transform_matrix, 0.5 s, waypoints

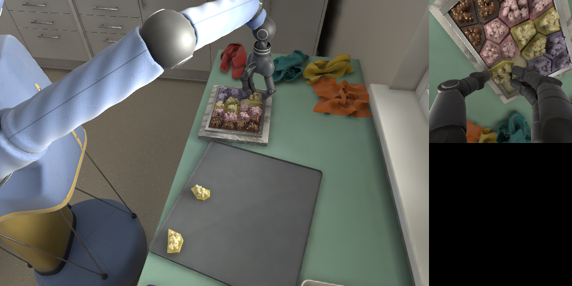R 859 185 87, -1 0 -100, -62 78 0, 41, tips 0 -32 176, 15 31 178, -15 32 178. Base. Camera 634 -766 835, 3 69 -73, 100 -8 -3
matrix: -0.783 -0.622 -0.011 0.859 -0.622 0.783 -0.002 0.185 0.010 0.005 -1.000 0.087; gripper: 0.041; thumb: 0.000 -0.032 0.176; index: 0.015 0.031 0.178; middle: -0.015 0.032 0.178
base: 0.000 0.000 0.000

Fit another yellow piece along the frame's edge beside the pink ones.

matrix: -0.782 -0.623 -0.001 0.859 -0.623 0.782 -0.003 0.186 0.003 -0.002 -1.000 0.076; gripper: 0.026; thumb: 0.000 -0.023 0.174; index: 0.015 0.025 0.177; middle: -0.015 0.027 0.177
